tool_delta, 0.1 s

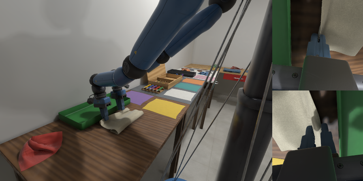R -81 420 864, 22 97 -14, -81 26 52, 16. L -158 422 727, 22 97 -15, 81 -26 -52, 2. Base. Camera 456, 1 32 95, 100 -4 0

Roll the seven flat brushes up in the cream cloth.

R500500497500500500508 L500499497500500500522 B500500500
